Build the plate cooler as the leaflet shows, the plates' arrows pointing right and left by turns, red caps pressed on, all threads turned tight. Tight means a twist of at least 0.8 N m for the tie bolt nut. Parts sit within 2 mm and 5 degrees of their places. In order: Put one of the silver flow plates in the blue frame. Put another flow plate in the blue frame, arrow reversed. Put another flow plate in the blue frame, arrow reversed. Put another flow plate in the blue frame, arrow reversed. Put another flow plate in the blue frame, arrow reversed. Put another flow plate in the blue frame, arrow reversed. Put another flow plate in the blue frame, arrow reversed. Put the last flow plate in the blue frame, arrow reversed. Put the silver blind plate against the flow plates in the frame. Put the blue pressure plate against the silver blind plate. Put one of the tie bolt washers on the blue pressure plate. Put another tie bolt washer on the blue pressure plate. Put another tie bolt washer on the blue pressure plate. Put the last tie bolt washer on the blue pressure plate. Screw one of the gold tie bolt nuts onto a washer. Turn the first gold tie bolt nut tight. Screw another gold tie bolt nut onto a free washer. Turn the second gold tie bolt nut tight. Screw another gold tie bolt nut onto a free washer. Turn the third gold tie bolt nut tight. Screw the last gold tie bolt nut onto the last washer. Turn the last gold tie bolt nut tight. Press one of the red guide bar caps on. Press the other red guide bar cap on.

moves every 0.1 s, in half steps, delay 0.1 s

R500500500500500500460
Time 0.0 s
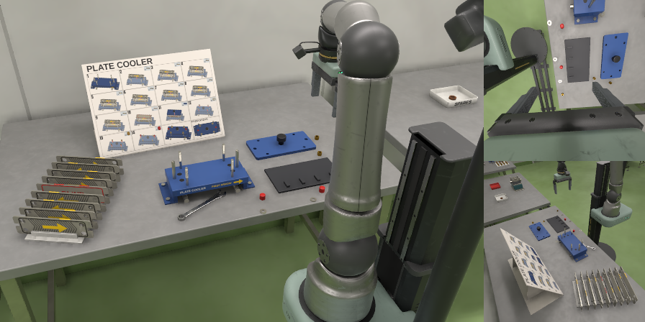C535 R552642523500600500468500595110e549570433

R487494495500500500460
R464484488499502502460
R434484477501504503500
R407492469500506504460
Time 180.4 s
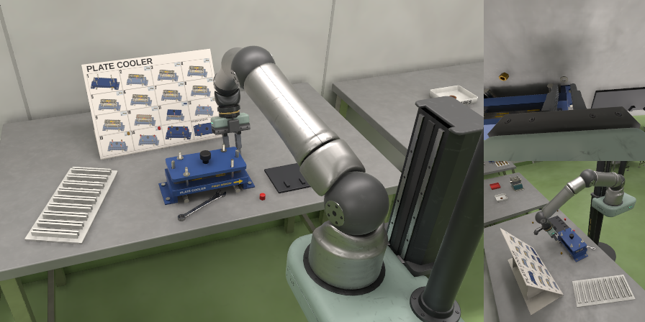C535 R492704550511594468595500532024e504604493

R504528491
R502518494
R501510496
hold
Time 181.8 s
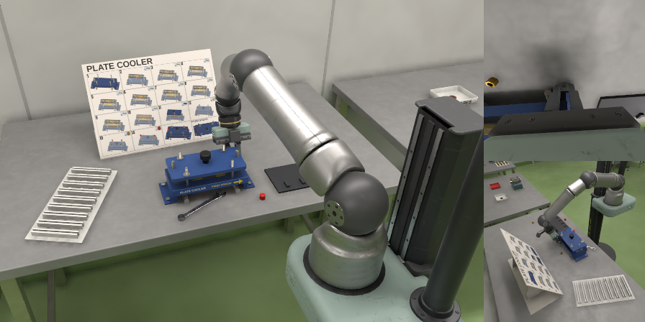C535 R493709548511594468595500533017e503605493

R496438511
R498420506
R501402498
R500390489498498499500
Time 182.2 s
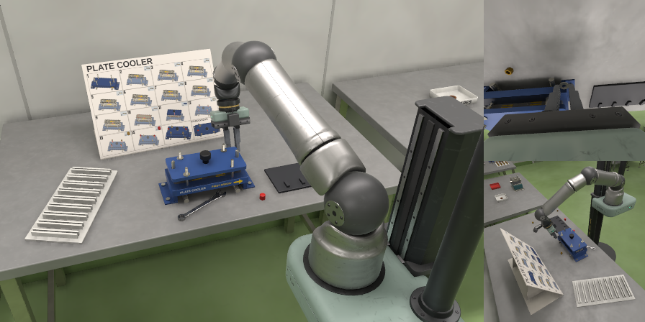C535 R492695550511594468595500532017e504599491

R500388483498496499500
R501392470500492500500
R500400455500488500500
R501430430500484500500
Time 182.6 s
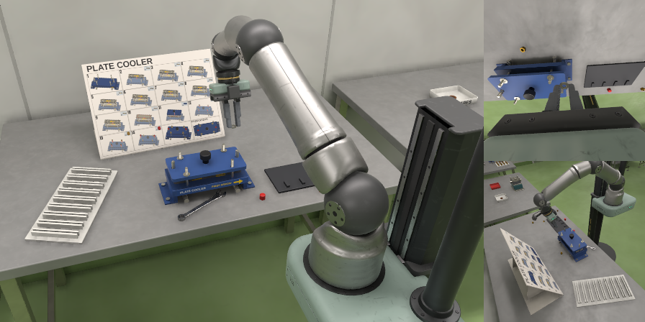C535 R492671546512594468593500536017e507584483

R501468408500480500500
R502518405500478500500e492448433
R503558415498480499500e486474454
R500574438499486497500
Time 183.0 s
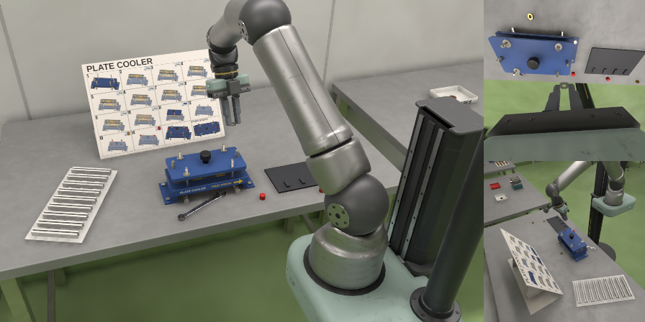C535 R493663528516594471587500549017e507568468

R500568461500490500500
R499556480
R500540494
R500522500
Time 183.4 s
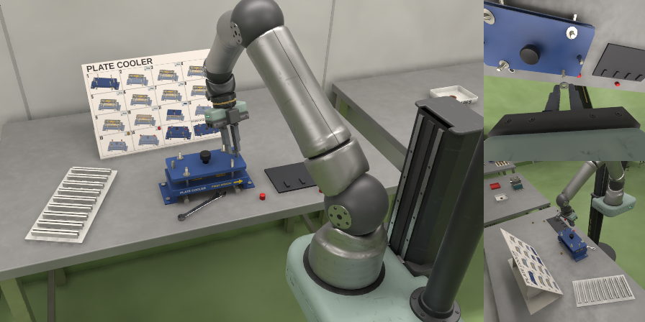C535 R493678518518594472583500556017e504569466

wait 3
R500500500
hold
hold
R500502500
R500506500
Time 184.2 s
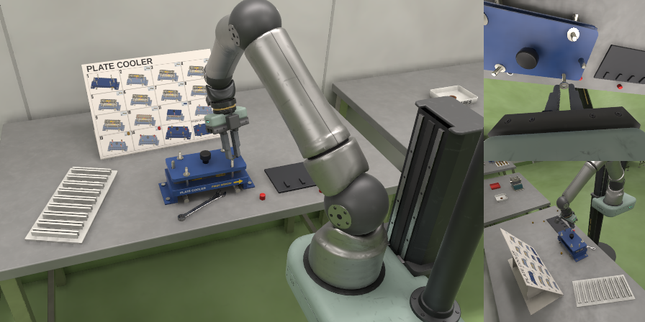C535 R493681518518594472583500555017e503570466

R500510500
R500510500
R500510500
R500512500
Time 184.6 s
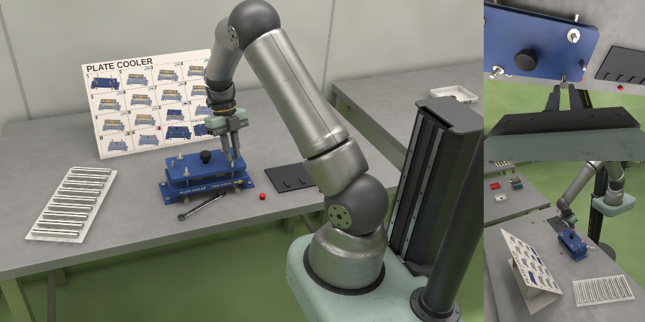C535 R493683518518594472583500555017e503571467

R500512500
R500510500
R500510500
R500510500
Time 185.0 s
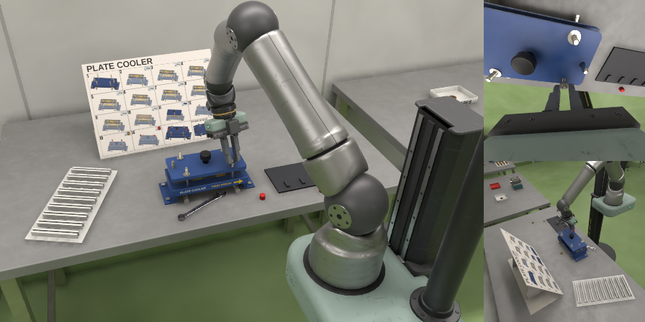C535 R493685518518594472583500555017e502572468

R500510500
R500510500
R500510500
R500510500
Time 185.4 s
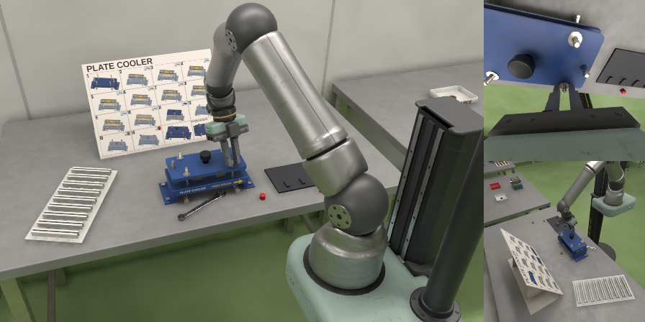C535 R493687518518594472583500555017e501573469

R500508500
hold
hold
R500502500500500500511
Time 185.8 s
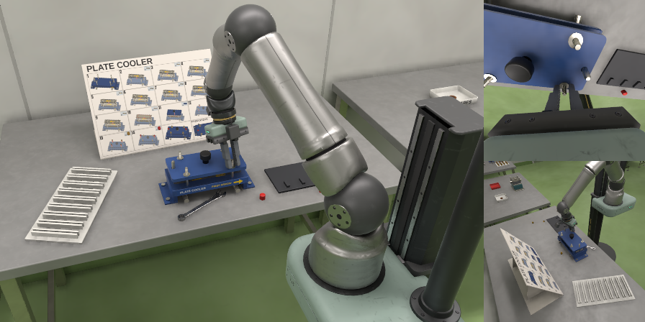C535 R493689518518594472583500555017e501574469

hold
hold
hold
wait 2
R499474502
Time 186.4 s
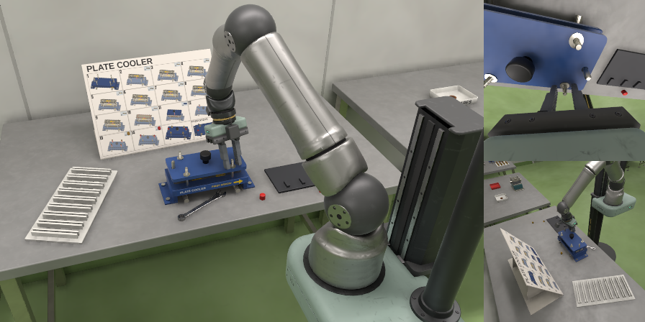C535 R492689518518594472583500555028e501574469

R496444505
R474426522508506501500
R447432544518514505500
R423464562522522509500
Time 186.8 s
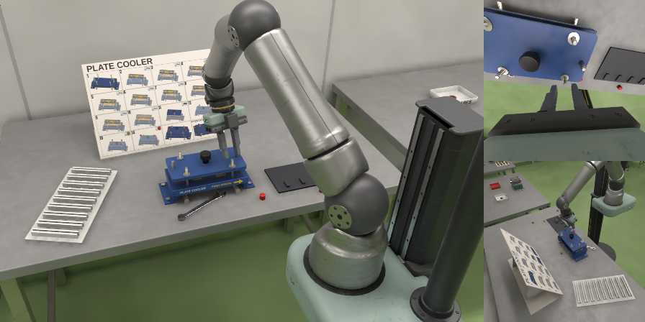C535 R490679520517595474584499554028e503570466

R409502576525526512500
R408540578525526512500
R415564570524524511500
R434586556519520512500
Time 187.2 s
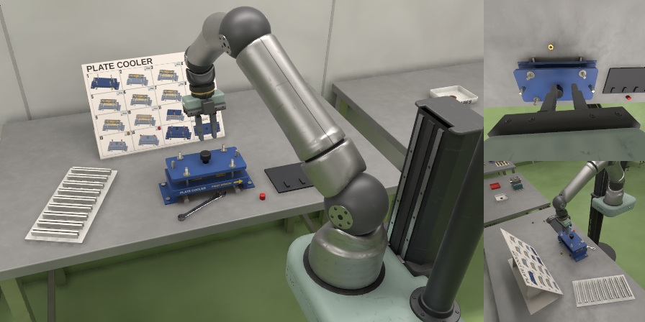C535 R472677536507599490593497537028e497576468

R452598542514514509500
R474586524509508505500
R488564510
R497534503501502503500
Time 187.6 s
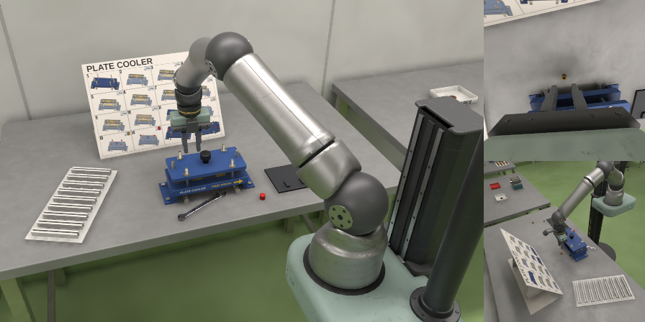C535 R460696545501600499596500527028e491590475

R500514500
R503502499
hold
hold
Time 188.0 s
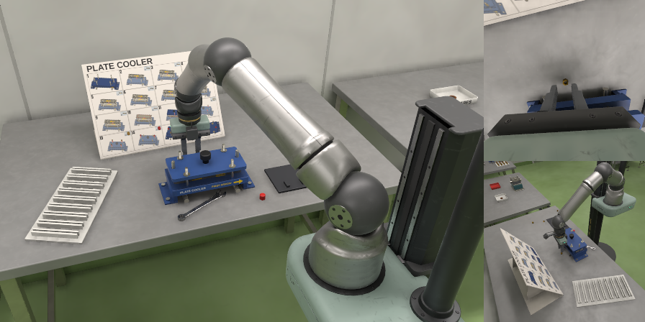C535 R460700546500600500597500526028e490593476

R503512499500518500494
R503524497501532498500
R503534497501528498500
R503536497500518500500
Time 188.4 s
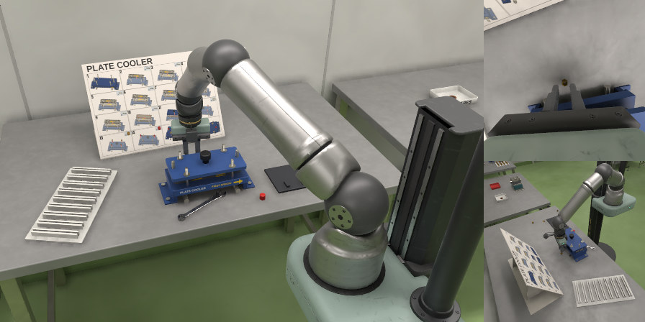C535 R460703545500600500599500514022e489594476

R503530499
R501522498500502500500
hold
R500502500
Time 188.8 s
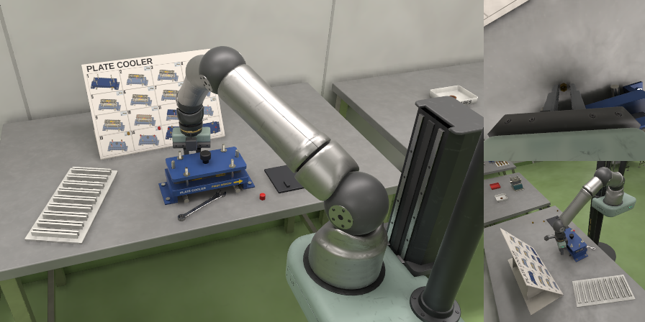C535 R461709545500600500600500505022e487598477

hold
hold
R500500500500500500478
hold
hold
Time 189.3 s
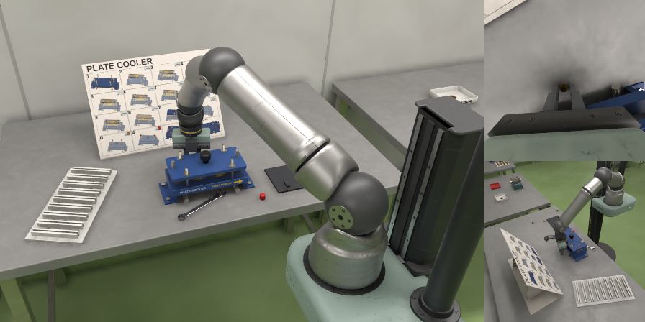C535 R461710545500600500600500505014e487598477

hold
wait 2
R500478500
R498452499500492500500
R498428495500466500500
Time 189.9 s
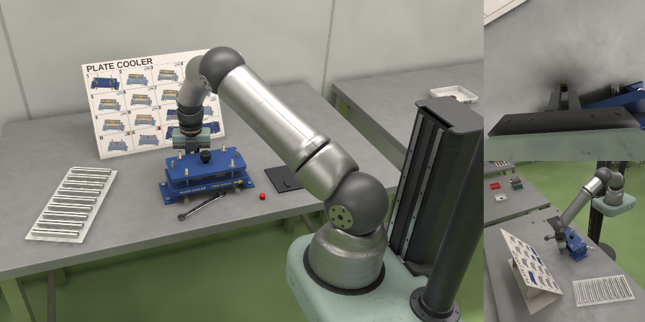C535 R461708545500600500600500505012e488597476

R495420490500438500500
R495424490500418500500
R494438487498408499500
R494450487498404499500
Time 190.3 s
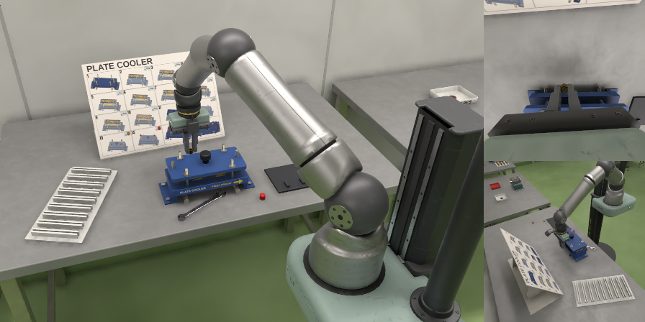C535 R460692543500600501589500546012e493586473

R493456484500402500500
R495462485500402500500
R494466487500402500500
R494470487500402500500
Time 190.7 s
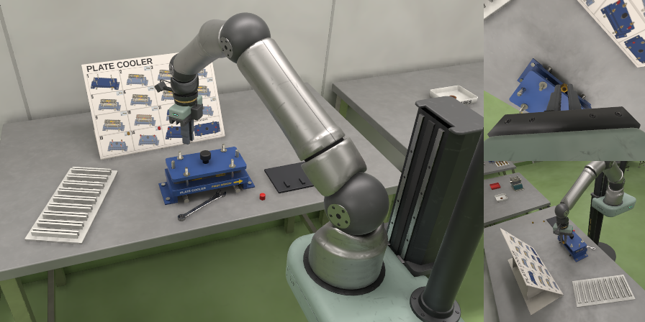C535 R459681540500600500533500594012e500578473

R494474487500402500500
R492478486498404499500
R492478486498404499500
R495480485500402500500
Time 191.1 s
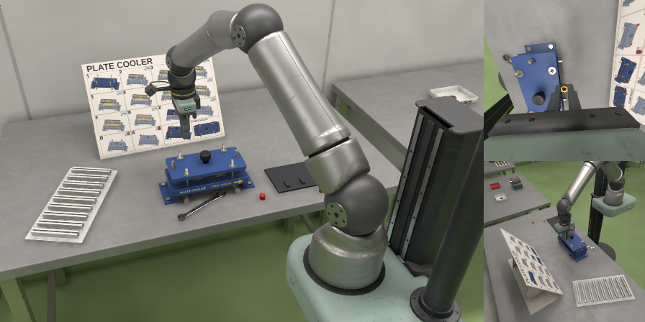C535 R457675537500600500460500592012e505575473

R495484485499402502500
R494486487499402502500
R494488487500402500500
R492494486500402500500
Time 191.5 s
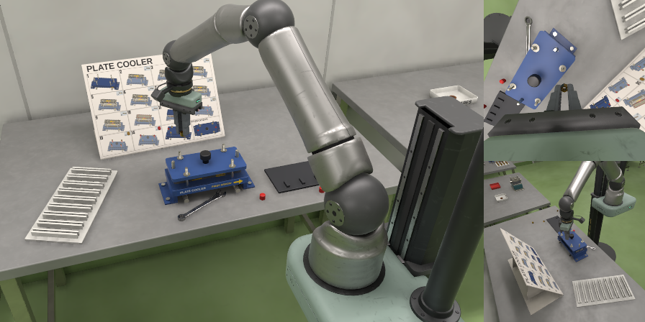C535 R456672534500600500408500539012e511572475

R492498486500404500500
R495504485500402500500
R495510485499404502500
R495526490499416502500
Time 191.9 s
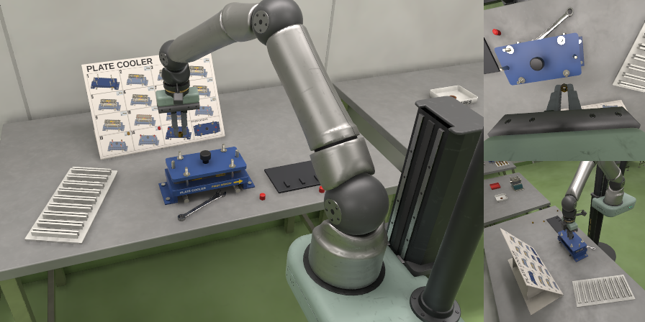C535 R455671531500600500406500465012e515572477

R497540492500434500500e522526536
R496542494500462500500e523530541
R500536500e515526529
R498520499500498500500e507514516
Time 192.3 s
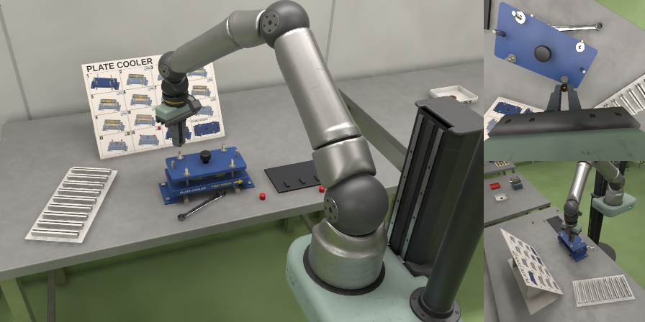C535 R454678529500600500434500425012e519576484

hold
R500500500
hold
hold
hold
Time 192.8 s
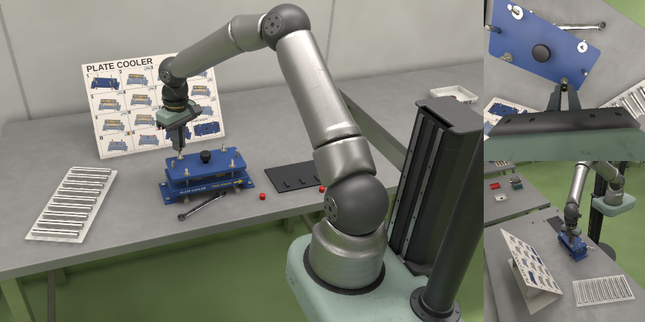C535 R454681529500600500435500424012e520578486

hold
R500502500
R500508500
R498512499e506512511
R498512499e509514514
R500510500e507510509
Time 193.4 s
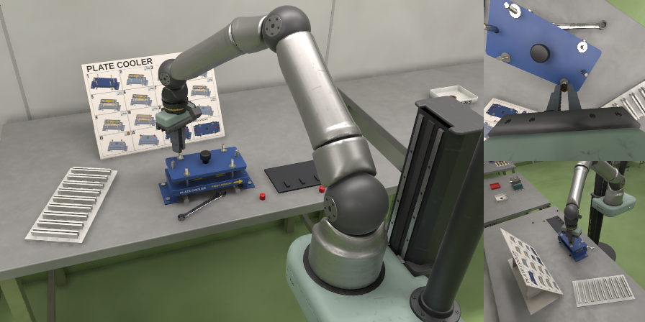C535 R453683529500600500435500424012e520580487

R500512500
R500512500
R500512500
R500510500
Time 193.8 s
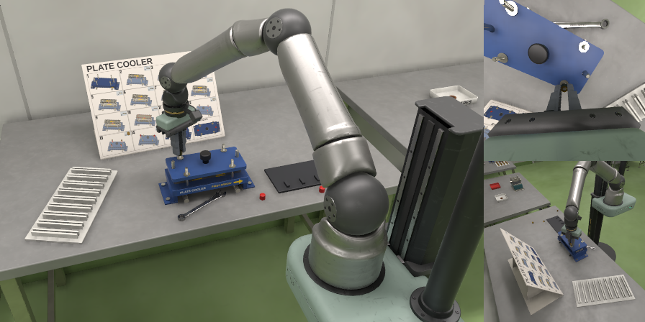C535 R453685529500600500435500424012e521582489

R500510500
R500508500
R500506500
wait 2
R500506500500550500500
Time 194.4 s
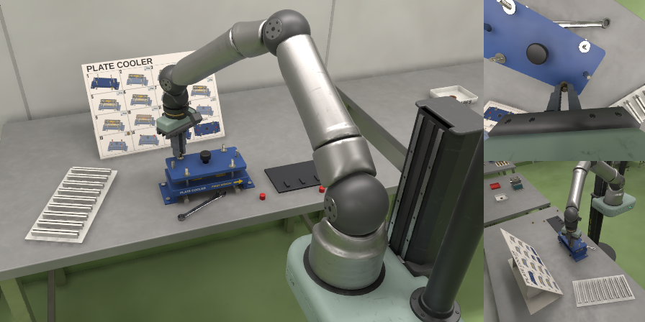C535 R453686529500600500435500424012e521582489

R502506501500600500500
R502506501500616500500
R503506499500616500500
R501506498500618500500
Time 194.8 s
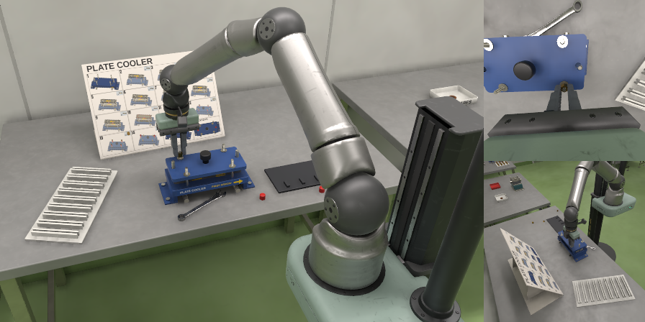C535 R454686529499600500404500473012e517580485

R501506498498618499500
R501506498498618499500
R501506498500618500500
R501506498500618500500
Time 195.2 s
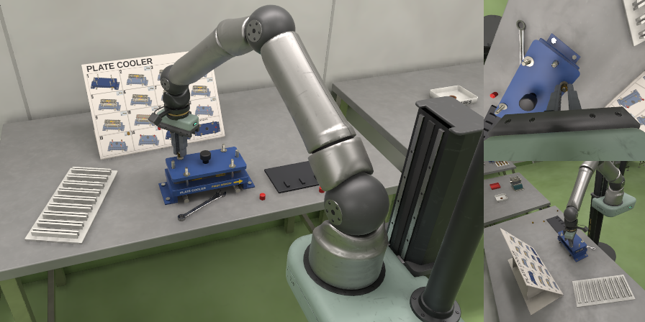C535 R454686529499600500419500559012e511577480

R499506497498618499500
R499506497498620499500
R499504497500620500500
R499504497500618500500
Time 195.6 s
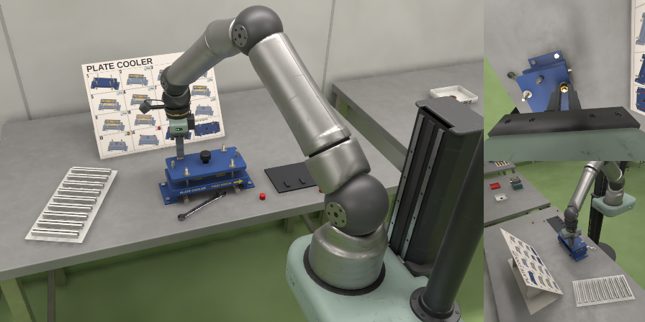C535 R454687529500600500495500600012e504576474

R499504497500618500500
R498504499500618500500
R498504499498618499500
R498504499500618500500
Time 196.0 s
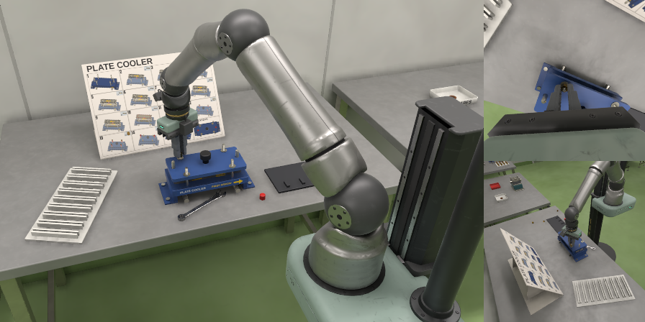C535 R454687528500600500575500566012e497576468

R498504499500618500500
R497504501500618500500
R497504501500618500500e473512481
R497504501500618500500
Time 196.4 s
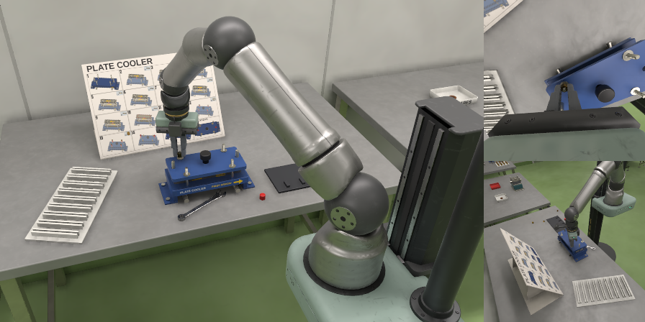C535 R454687528500600500598500483012e490578462

R497504501500618500500
R499502502500618500500
R499502502500618500500
R499502502500620500500
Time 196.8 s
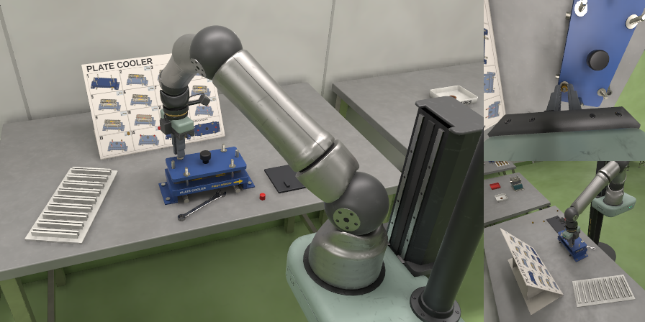C535 R453687529500600500548500412012e484581458

R499502502500620500500
R500502500500618500500
R500502500501608498500
R500502500501568498500
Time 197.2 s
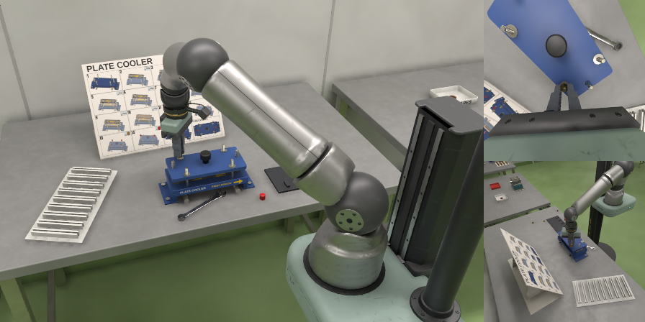C535 R453687529499600500461500408012e478586453

R500502500500524500500
hold
hold
R500502500500500500510
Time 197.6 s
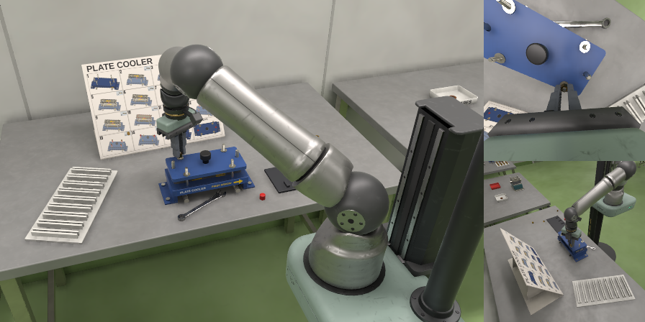C535 R453687529500600500435500424012e476588452

hold
hold
hold
R500500500500472500500
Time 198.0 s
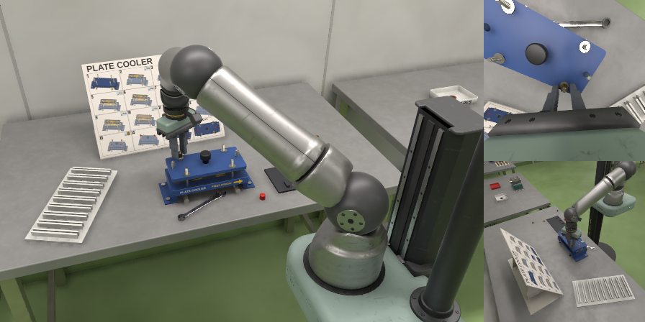C535 R453687529500600500435500424022e476588452

R500500500500424500500
R501500498500394500500
R501500498500386500500
R498500499500384500500
